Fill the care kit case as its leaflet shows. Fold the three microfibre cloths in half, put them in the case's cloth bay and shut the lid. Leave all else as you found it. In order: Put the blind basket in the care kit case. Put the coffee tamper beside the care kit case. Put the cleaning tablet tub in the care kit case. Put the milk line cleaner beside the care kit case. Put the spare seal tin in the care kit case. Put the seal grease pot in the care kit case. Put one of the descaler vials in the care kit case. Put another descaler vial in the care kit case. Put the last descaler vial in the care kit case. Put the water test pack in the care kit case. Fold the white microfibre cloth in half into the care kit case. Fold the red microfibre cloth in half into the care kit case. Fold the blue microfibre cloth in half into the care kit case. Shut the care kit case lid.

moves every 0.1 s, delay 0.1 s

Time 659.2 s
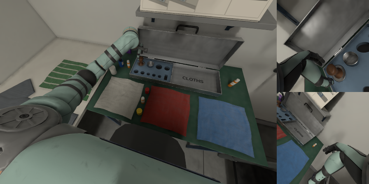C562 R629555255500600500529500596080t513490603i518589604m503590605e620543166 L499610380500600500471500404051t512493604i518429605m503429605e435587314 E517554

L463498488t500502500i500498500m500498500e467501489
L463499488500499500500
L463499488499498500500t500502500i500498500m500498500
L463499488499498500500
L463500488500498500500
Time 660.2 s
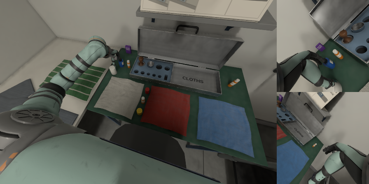C562 R629555255500600500529500596080t513490603i518589604m503590605e620543167 L458612367501600500478500402057t512496604i518426605m503426605e398587294 E517554

L482518495
L491520497500499500500
L497518498
L499512499
L500507499
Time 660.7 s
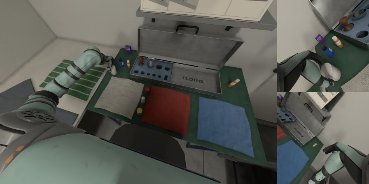C562 R629555255500600500529500596080t513490603i518589604m503590605e620543167 L451622365500600500480500402057t512496604i518426605m503426605e396590289 E517554

L500503499
hold
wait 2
L500498500t500498500i499503500m500501500
L501498500t501493500i499506500m500502500
Lt500495500i500506500m500505500
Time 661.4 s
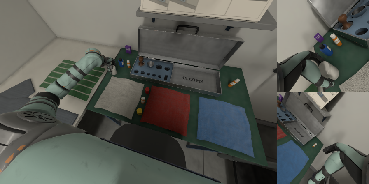C562 R629555255500600500529500596080t513490603i518589604m503590605e620543167 L451623365500600500480500402056t512495604i518427605m503426605e397591289 E517554

Lt500495500i500506500m500505500
Lt500495500i500505500m500505500
Li500505500m500505500
Lt500496500i500505500m500505500
Lt500501500i500499500m500505500
